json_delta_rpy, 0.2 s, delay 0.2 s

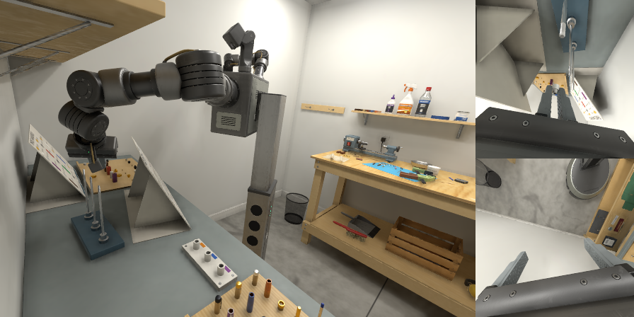R 359 -529 1316, 0 0 -100, 0 100 0, 110. L 291 611 1104, 47 -49 -73, 75 65 5, 12. Base. Camera -301 1072 1341, 29 -92 -28, -94 -33 9

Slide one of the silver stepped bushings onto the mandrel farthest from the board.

{"left": {"position": {"x": -21.5, "y": 23.8, "z": -1.7}, "rotation": {"roll": 0.1, "pitch": 0.8, "yaw": 2.4}, "grip": 0.08}}
